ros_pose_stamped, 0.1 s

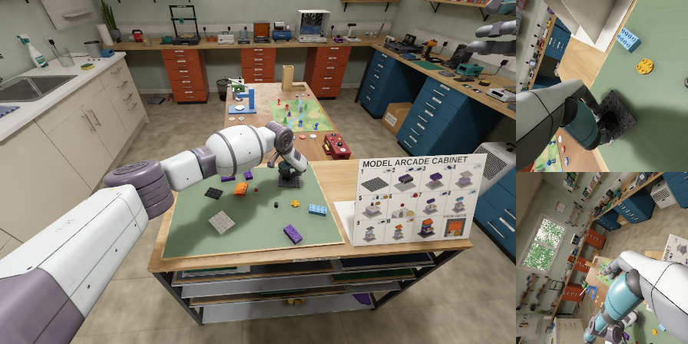R 518 -417 617, 72 69 -12, 61 -70 -38, 119, tips 21 -14 152, 30 130 154, 6 130 155. L 789 -187 42, 42 16 -89, 16 96 24, 14, tips 22 -31 153, 24 -76 154, 9 -56 79. Camera 138 -5 671, 73 -5 -69, -7 -100 0
right_pose: {position: {x: 0.5178, y: -0.4166, z: 0.6171}, orientation: {x: -0.735, y: -0.139, z: -0.556, w: 0.363}}
right_gripper: {position: 0.1190}
right_thumb: {thumb_x: 0.0213, thumb_y: -0.0136, thumb_z: 0.1519}
right_index: {index_x: 0.0300, index_y: 0.1296, index_z: 0.1536}
right_middle: {middle_x: 0.0057, middle_y: 0.1302, middle_z: 0.1545}
left_pose: {position: {x: 0.7895, y: -0.1870, z: 0.0424}, orientation: {x: 0.103, y: 0.967, z: 0.104, w: 0.206}}
left_gripper: {position: 0.0142}
left_thumb: {thumb_x: 0.0223, thumb_y: -0.0314, thumb_z: 0.1534}
left_index: {index_x: 0.0236, index_y: -0.0763, index_z: 0.1543}
left_middle: {middle_x: 0.0090, middle_y: -0.0557, middle_z: 0.0788}

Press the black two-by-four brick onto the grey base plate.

right_pose: {position: {x: 0.5194, y: -0.4171, z: 0.6171}, orientation: {x: -0.735, y: -0.139, z: -0.556, w: 0.363}}
left_pose: {position: {x: 0.7896, y: -0.1864, z: 0.0368}, orientation: {x: 0.112, y: 0.960, z: 0.148, w: 0.209}}
left_gripper: {position: 0.0002}
left_thumb: {thumb_x: 0.0266, thumb_y: -0.0657, thumb_z: 0.1420}
left_index: {index_x: 0.0299, index_y: -0.0446, index_z: 0.1408}
left_middle: {middle_x: 0.0089, middle_y: -0.0558, middle_z: 0.0788}
